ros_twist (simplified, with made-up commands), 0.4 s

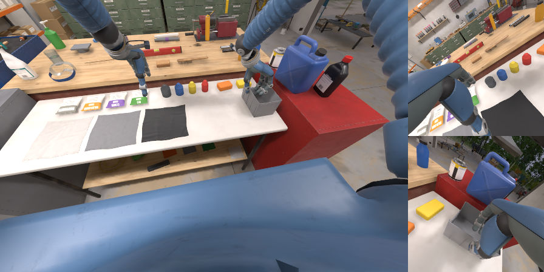R 767 -462 942, 1 0 -100, 8 -100 0, 40, tips 27 42 198, 37 108 200, 7 108 200, -22 109 194. L 815 171 1041, 0 0 -100, -100 0 0, 154, tips 26 17 196, 37 -167 198, 7 -168 200, -22 -169 194. Camera 95 -16 1474, 57 -11 -81, -19 -98 0

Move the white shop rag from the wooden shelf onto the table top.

right_twist: {linear: {x: 0.001, y: 0.000, z: 0.088}, angular: {x: 0.00, y: 0.00, z: 0.00}}
right_gripper: {position: 0.052}
right_thumb: {thumb_x: 0.000, thumb_y: -0.008, thumb_z: 0.000}
right_index: {index_x: 0.000, index_y: 0.007, index_z: 0.000}
right_middle: {middle_x: 0.000, middle_y: 0.006, middle_z: 0.000}
right_ring: {ring_x: 0.000, ring_y: 0.008, ring_z: 0.000}
left_twist: {linear: {x: 0.000, y: 0.000, z: 0.000}, angular: {x: 0.00, y: 0.00, z: 0.00}}
left_gripper: {position: 0.154}
left_thumb: {thumb_x: 0.000, thumb_y: 0.000, thumb_z: 0.000}
left_index: {index_x: 0.000, index_y: 0.000, index_z: 0.000}
left_middle: {middle_x: 0.000, middle_y: 0.000, middle_z: 0.000}
left_ring: {ring_x: 0.000, ring_y: 0.000, ring_z: 0.000}
